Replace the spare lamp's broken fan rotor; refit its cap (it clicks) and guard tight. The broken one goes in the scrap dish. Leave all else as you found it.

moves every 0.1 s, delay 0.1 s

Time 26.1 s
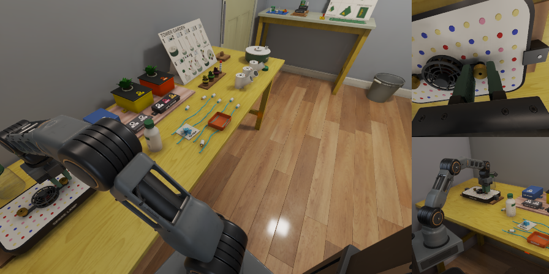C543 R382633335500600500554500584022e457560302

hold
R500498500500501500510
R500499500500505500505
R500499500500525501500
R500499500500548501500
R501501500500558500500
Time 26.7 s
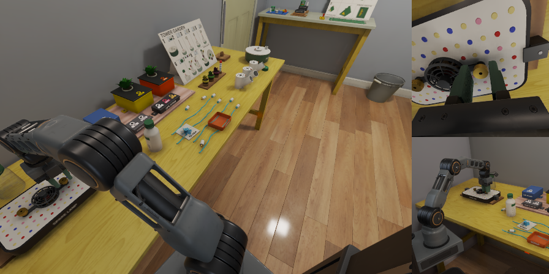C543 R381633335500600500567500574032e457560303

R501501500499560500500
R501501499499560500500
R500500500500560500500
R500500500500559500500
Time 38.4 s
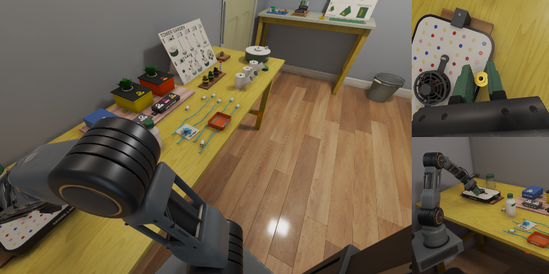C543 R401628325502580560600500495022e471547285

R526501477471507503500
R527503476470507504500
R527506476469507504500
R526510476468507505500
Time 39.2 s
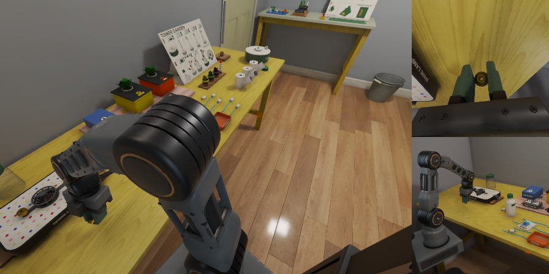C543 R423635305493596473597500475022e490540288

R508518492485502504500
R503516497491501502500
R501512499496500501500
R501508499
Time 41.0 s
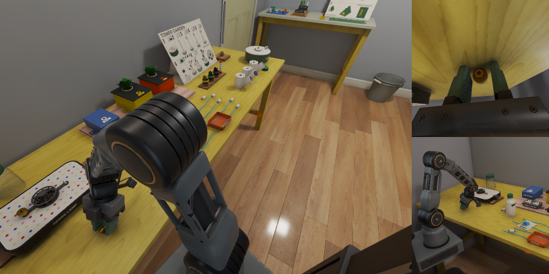C543 R426645302488590457596500472032e485542293

R500497498520500494500
R499497497527500491500
R498497497535500489500
R498498497539500489500
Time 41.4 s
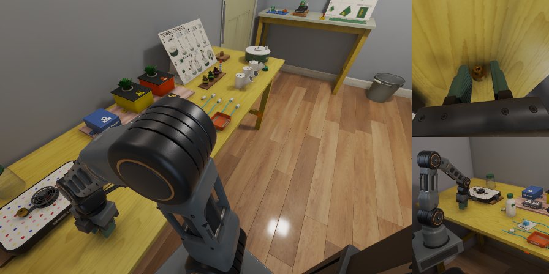C543 R426644300499600490596499472032e489541287

R498498497540500489500
R498498498537501490500
R498498499532501492500
R499499499525500493500
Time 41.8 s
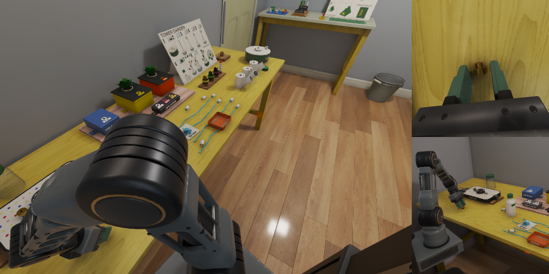C543 R425643299514588545596500472032e483542280

R499499499517500495500
R499500500510500497500
R500500500504500499500
hold
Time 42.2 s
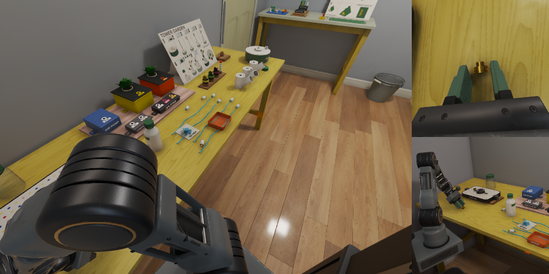C543 R425643299519574564596500472032e474545276

hold
hold
R501500503504500499500
R502500504509501497500
R501501504510501497500
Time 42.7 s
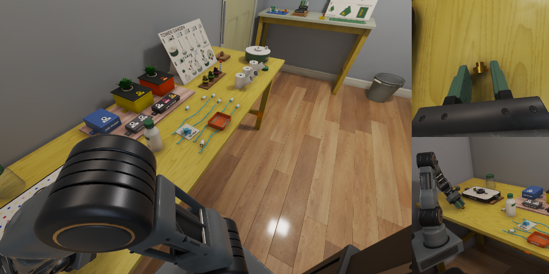C543 R425643299519573566596500472032e474546275

R501501504508501498500
R502501503506501498500
R501501502504500498500
R501501501502500499500
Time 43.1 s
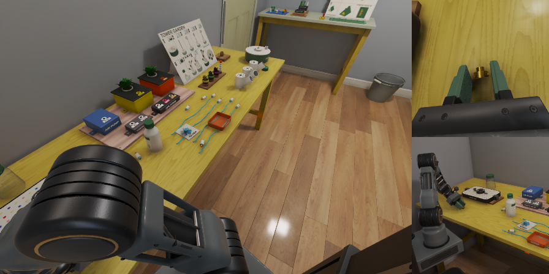C543 R425643301523563574595500470032e469548274

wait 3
R500500501500500500485
hold
R500500500
hold
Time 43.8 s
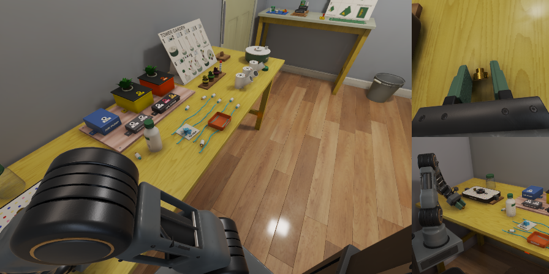C543 R426643301524562575595500470032e469548274

hold
hold
hold
hold
R500499500499500501494
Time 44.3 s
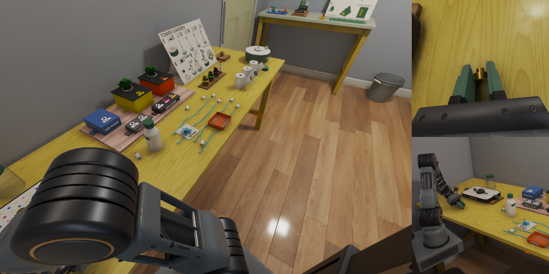C543 R426643301524562575595500470022e469548274

R500496500496500502500
R500495501490500503500
R500495501484500505500
R501497501477500507500
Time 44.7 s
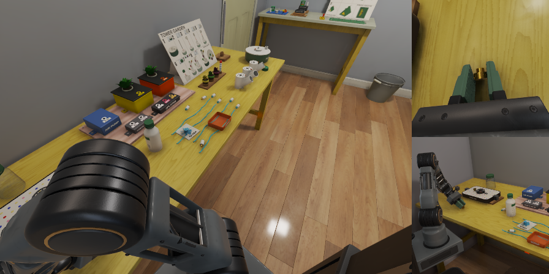C543 R426642301521570568596500470022e472546275

R501500500471500509500
R501502500466500510500
R500502500462500511500
R500502500461500512500
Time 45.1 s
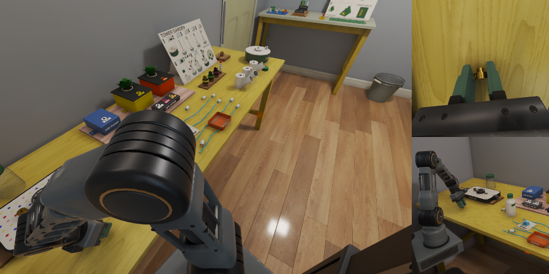C543 R426642301510595529595499470022e485541281

R500502500461500513500
R500502499465500512500
R500502499471500510500
R499502499477500507500
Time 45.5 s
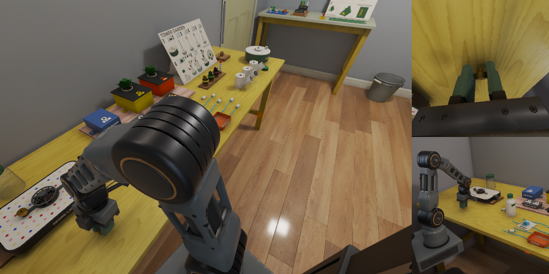C543 R426643301492597476595500470022e490540287

R499503499483499506500
R499504499490499504500
R500504499496500501500
R500503499
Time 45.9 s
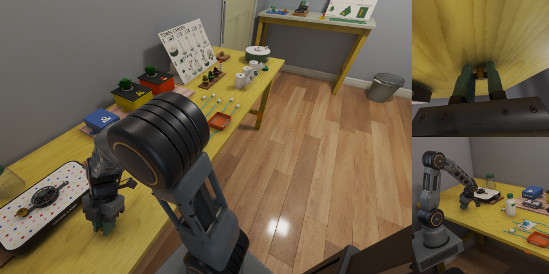C543 R425644301486588455595501470022e486542292

hold
hold
R501500500500500500510
R501500500500500500506
hold
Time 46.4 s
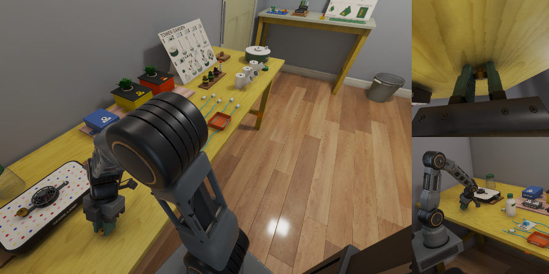C543 R426645301486588455595500470022e486542293

hold
hold
hold
hold
R500495501504500499500
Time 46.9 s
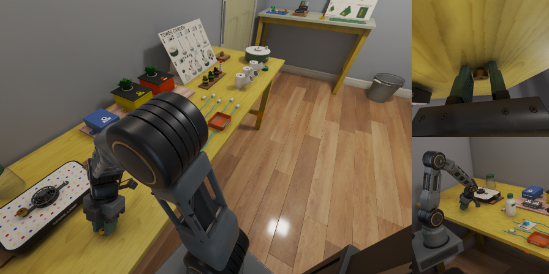C543 R426645301486588455595500470028e486542292

R500490502510500497500
R501487502516500495500
R501486504519503493500
R500481504518518490500
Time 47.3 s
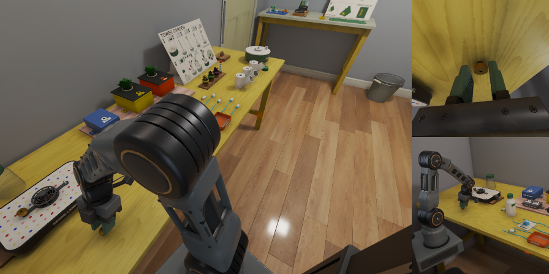C543 R426641302491595471595500469028e490541289

R498476504516535489500
R492474504513547490500
R483476504510553493500
R475484504505556496500
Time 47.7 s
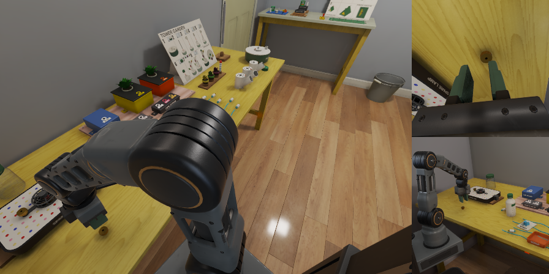C543 R424630304498600496566498425028e495539284

R469493503502556499500
R466498503500557500500
R466500503499556501500
R466501504500556501500
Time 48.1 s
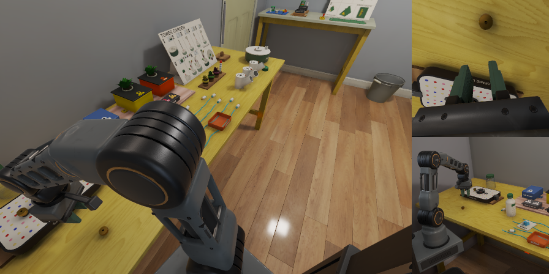C543 R410627305500600500488500401028e486541286

R466501503500556501500
R466500503500556501500
R466500503499556501500
R466500503500555501500
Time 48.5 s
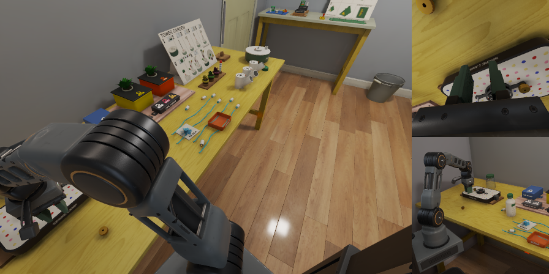C543 R395627306500600500418500443028e474546288

R467500504500555501500
R466500504500556501500
R466500503500556501500
R466501503500556501500
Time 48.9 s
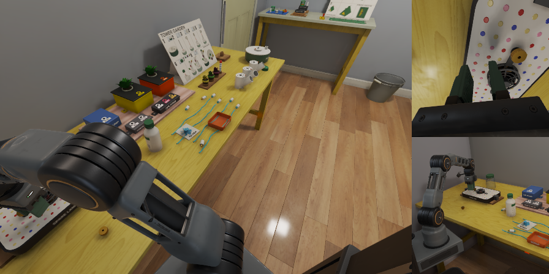C543 R380627308500600500403500522028e462553290

R467502503500555501500
R473505503500547501500
R482508501500536501500
R490507501500522501500
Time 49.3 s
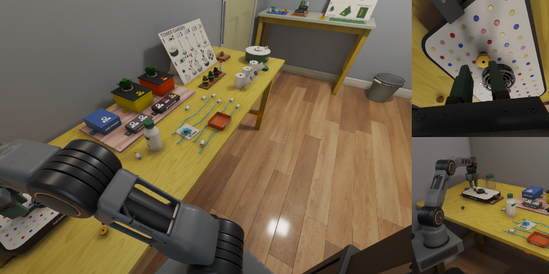C543 R368629309500600500444500583028e450563292

R496503501500509500500
hold
hold
R501502500
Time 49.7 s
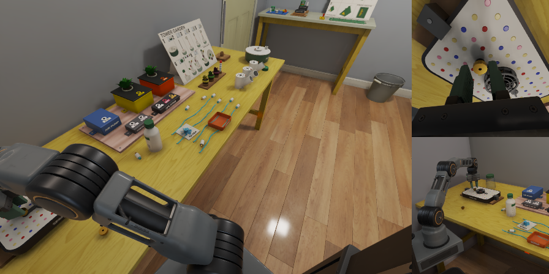C543 R366630309501600500456500590028e448566293

R501506500
R501507500500500501500
R501506500
R500503500
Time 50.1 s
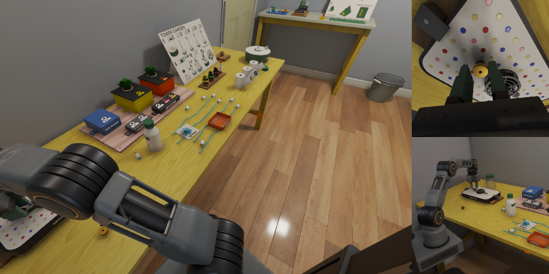C543 R366633309500600500456500590028e448566293

hold
hold
hold
R500500500500499500485
hold
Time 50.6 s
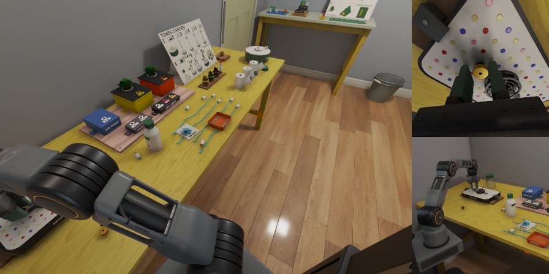C543 R366633309500600500455500590028e448566293

R500500500500499500500
R500500500500495500500
R500500500500476499500
R500500500500456499500
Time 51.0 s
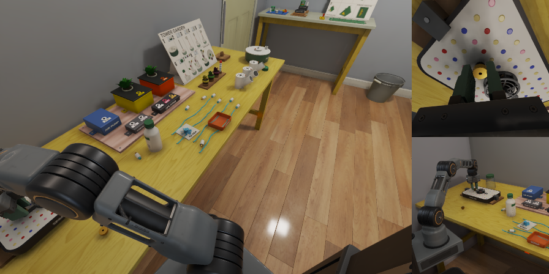C543 R366633309500600500449500586022e448566293

R500500500500446500500
R500500500500444500500
R500500500500444499500
R500500500500444499500
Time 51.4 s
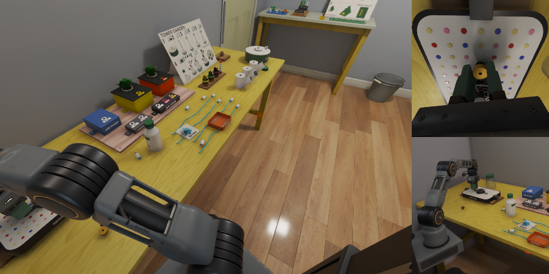C543 R366633309500600500403500523022e448566293

R500500500500444499500
R500500500500444499500
R500500500501444499500
R500500500501445499500
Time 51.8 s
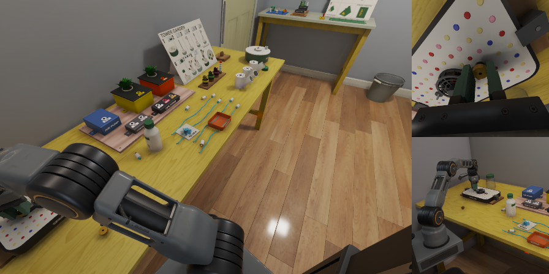C543 R366633309499600500418499443022e448566293

R500500500501444499500
R500500500501444499500
R500499500501444499500
R500499500501444499500
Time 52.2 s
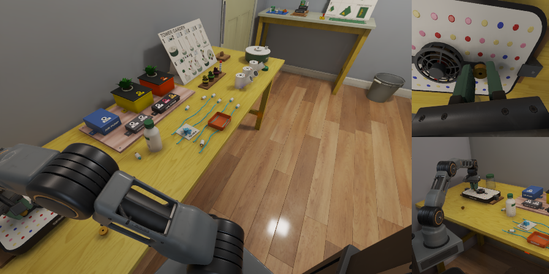C543 R366633309500600499487499401022e448566293

R500499500501444500500
R500499500501444500500
R500499500501444500500
R500499500501444500500
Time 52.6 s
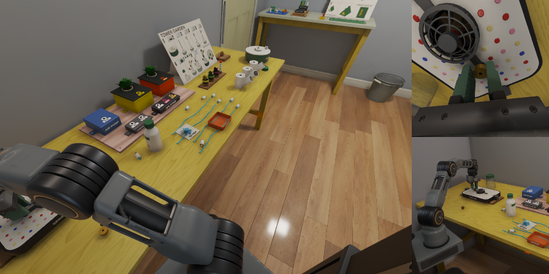C543 R366633309500600499565499424022e448566293

R500499500501444500500
R500499500501444500500
R500499500501444500500
R500499500500444500500
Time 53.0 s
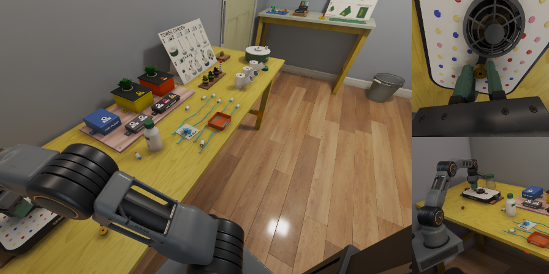C543 R366633309500600500600500498022e448566293

R500499500500444500500
R500499500500445500500
R500499500500444500500
R500499500501448500500
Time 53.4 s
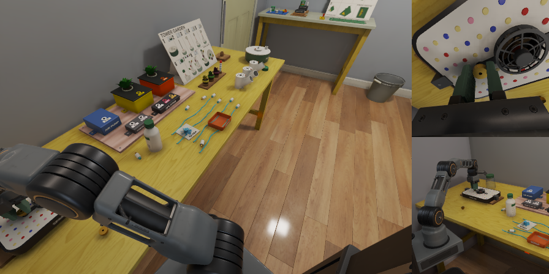C543 R366633309500600500568500573022e448566293

R500499500501467500500
hold
R500499500500498499500
hold
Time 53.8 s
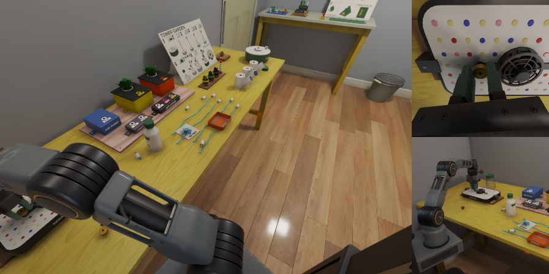C543 R366633309499600500535501594022e448566293

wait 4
R500498500
hold
hold
R500498500501501500510
R500498500501501500505
R500498500500501500500
R501499500500505500500
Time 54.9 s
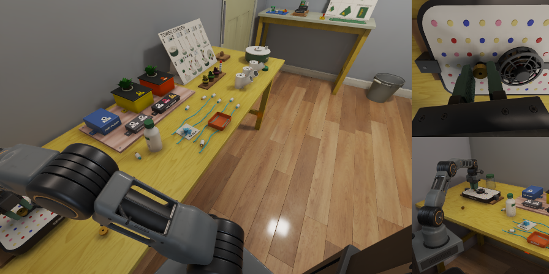C543 R366633309500600500535500594027e448566293

R500501500500525500500
R500500500500547500500
R500501500500558500500
R501500500500560500500
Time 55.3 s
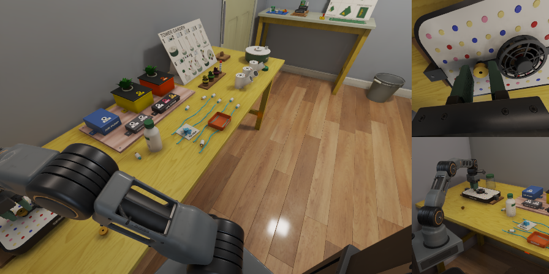C543 R366632309500600500566500575027e448566293

R500500500500560500500
R500500500500560501500
R500500500500560501500
R500500500499560501500
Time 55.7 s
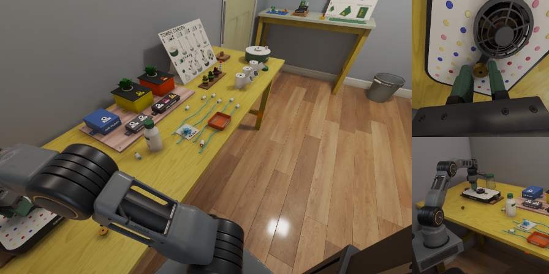C543 R366633309500600500600500495027e448566292

R500500500499560500500
R500500500500560500500
R500500500500560500500
R500500500500559501500
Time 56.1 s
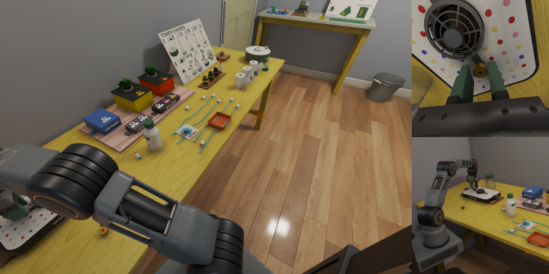C543 R366633309500600500557500418027e448566293

R500500501499560501500
R500499500499560500500
R501500500499560500500
R500500500500560500500
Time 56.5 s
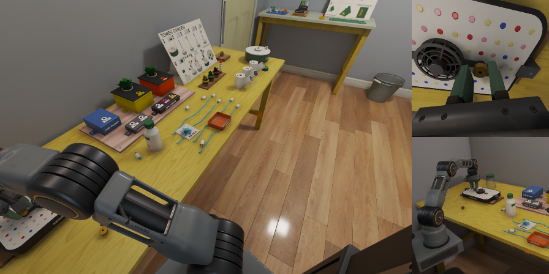C543 R366633309500600500472500404027e448566293

R500499500500559500500
R500500500500559501500
R500500500500560501500
R500500500500560500500
